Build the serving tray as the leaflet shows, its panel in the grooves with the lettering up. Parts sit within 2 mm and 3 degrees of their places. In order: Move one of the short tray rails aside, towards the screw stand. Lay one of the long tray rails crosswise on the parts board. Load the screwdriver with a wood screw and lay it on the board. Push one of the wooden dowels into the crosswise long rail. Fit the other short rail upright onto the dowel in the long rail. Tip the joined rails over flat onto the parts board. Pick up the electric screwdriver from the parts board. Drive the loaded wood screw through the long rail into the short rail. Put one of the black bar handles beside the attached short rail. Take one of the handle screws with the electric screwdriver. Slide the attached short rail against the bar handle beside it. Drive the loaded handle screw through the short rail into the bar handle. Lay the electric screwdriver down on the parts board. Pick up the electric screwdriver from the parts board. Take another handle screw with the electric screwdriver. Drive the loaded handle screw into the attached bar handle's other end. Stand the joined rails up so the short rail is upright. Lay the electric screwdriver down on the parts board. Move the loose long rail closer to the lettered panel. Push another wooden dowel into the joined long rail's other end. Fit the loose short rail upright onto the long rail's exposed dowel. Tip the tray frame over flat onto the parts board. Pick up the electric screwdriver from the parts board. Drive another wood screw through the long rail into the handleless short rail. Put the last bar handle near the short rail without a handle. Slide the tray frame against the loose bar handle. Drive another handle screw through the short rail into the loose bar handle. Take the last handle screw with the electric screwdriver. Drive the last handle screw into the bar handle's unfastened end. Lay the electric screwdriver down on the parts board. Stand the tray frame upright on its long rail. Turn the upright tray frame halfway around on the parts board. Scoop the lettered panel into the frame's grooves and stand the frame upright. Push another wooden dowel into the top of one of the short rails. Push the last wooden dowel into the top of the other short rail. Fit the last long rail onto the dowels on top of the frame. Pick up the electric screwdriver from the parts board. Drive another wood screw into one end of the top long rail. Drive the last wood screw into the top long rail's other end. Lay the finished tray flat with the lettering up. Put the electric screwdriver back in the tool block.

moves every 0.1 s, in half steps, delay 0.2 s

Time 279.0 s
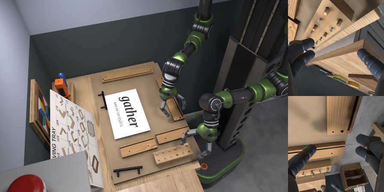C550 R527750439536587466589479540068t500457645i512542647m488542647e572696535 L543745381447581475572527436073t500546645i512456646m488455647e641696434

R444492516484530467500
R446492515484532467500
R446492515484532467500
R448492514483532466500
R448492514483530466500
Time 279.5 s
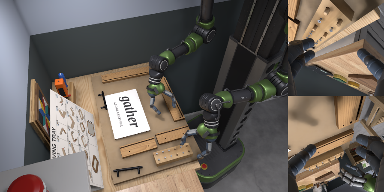C550 R514747441546570446588459523068t500457645i512542647m488542647e572697529 L543745381447581475572527436073t500546645i512456646m488455647e641696434

R448492514483530466500
R448492514484532467500
R448492514484532467500
R450494516484532467500
R450494516483532466500
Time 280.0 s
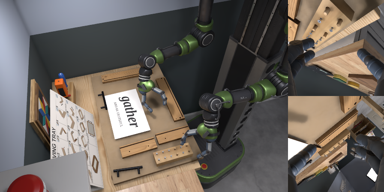C550 R504746443548553430581442511068t500457645i512542647m488542647e568698524 L543745381447581475572527436073t500546645i512456646m488455647e641696434

R450494514483532466500
R450492514483532466500
R450492514484532467500
R452492515484532467500
R454494514484532467500
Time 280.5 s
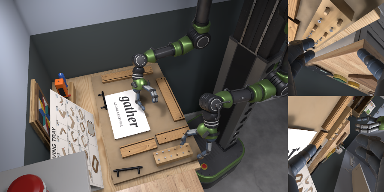C550 R493744446540532414565424502068t500457645i512542647m488542647e563698521 L543745381447581475572527436073t500546645i512456646m488455647e641696434

R453492512482532468500
R453492512482532468500
R453492512482532466500
R453492512482532466500
R453492512482532466500
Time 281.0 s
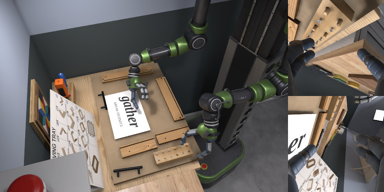C550 R483742448525513404546411499068t500457645i512542647m488542647e559698520 L543745381447581475572527436073t500546645i512456646m488455647e641696434

R453492512482530468500
R457492511483530470500
R469494509487522477500
R485496505493512487500
hold
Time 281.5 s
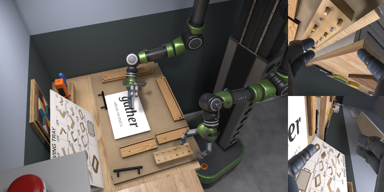C550 R473740450504497400524403504068t500457645i512542647m488542647e555698519 L543745381447581475572527436073t500546645i512456646m488455647e641696434

hold
R502500499
hold
R494498502496504495500
R479494506490514484500
R465492508485524476500
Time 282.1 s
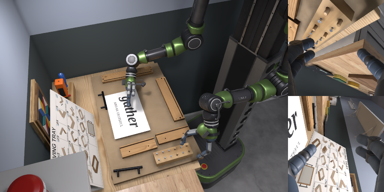C550 R471740450500495400519402505068t500457645i512542647m488542647e555698519 L543745381447581475572527436073t500546645i512456646m488455647e641696434

R457492511483530470500
R455492510480532467500
R455492510480530467500
R455492510480530467500
R455490510478530468500
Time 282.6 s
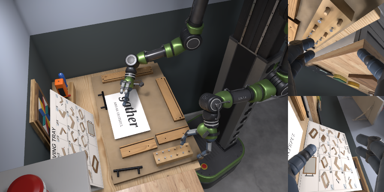C550 R461739452477484404500401516068t500457645i512542647m488542647e553698519 L543745381447581475572527436073t500546645i512456646m488455647e641696434

R457490509478530468500
R457490509478530468500
R457490509478530468500
R457492509478530468500
R457492509478530468500
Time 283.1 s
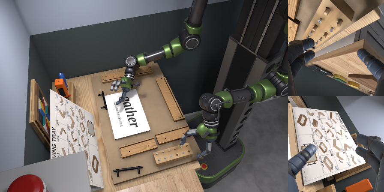C550 R452737454456479413484406531068t500457645i512542647m488542647e552698519 L543745381447581475572527436073t500546645i512456646m488455647e641696434

R455490510476530468500
R455490510476530468500
R454490508474530469500
R456490507476530468500
R456488507474530469500
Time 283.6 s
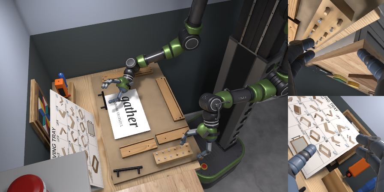C550 R441735456434478429472419551068t500457645i512542647m488542647e551698518 L543745381447581475572527436073t500546645i512456646m488455647e641696434

R455488510475528471500
R454488508473528471500
R454488508473528471500
R454488508472528470500
R456488507472528470500
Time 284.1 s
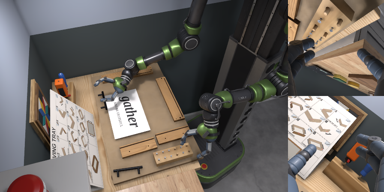C550 R431733458416483448469437571068t500457645i512542647m488542647e549697518 L543745381447581475572527436073t500546645i512456646m488455647e641696434

R454488508472528470500
R454488508471528472500
R454488508471528472500
R454488508469528473500
R454488508469526473500
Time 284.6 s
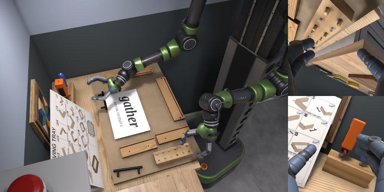C550 R420731460405495470474461589068t500457645i512542647m488542647e546697516 L543745381447581475572527436073t500546645i512456646m488455647e641696434

R454488508467526473500
R452488509467526473500
R454488508470526475500
R456486507470526477500
R464488506474522480500
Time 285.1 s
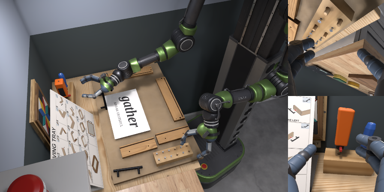C550 R410730462401509488487487598068t500457645i512542647m488542647e541696513 L543745381447581475572527436073t500546645i512456646m488455647e641696434

R472490506479518484500
R482494504485512488500
hold
R496496501
hold
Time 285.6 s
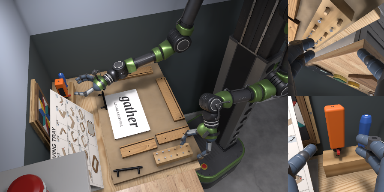C550 R404729463402518497496500600068t500457645i512542647m488542647e537695511 L543745381447581475572527436073t500546645i512456646m488455647e641696434

hold
hold
R487502500t500504500i500496500m500496500
R468504499503498501500t500505500
R446508498t500518497i500486498m500486498
R432510499503496501500t500505500i500496500m500496500
